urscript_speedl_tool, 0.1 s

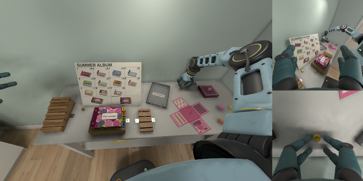R 367 549 532, -1 100 10, -100 0 -5, 29, tips 19 -23 131, 19 23 131, -19 23 131, -19 -23 131. L -428 226 213, 83 15 53, 55 -26 -79, 112, tips 19 66 131, 19 -66 131, -19 -66 131, -19 66 131. Base. Head -20 49. Camera 566, 0 75 66, 100 0 0

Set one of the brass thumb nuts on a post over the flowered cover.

speedl(in_tool([0.000, 0.000, 0.000, 0.00, 0.00, 0.00]), a=5) # right
rq_move(202) # right
set_thumb([0.000, 0.055, 0.000]) # right
set_index([0.000, -0.040, -0.008]) # right
set_middle([0.000, -0.051, 0.000]) # right
set_ring([0.000, 0.051, 0.000]) # right
speedl(in_tool([0.000, 0.000, 0.000, 0.00, 0.00, 0.00]), a=5) # left
rq_move(0) # left
set_thumb([0.000, 0.000, 0.000]) # left
set_index([0.000, 0.000, 0.000]) # left
set_middle([0.000, 0.000, 0.000]) # left
set_ring([0.000, 0.000, 0.000]) # left
set_base([0.000, 0.000, 0.00])
set_head([0.00, 0.00])
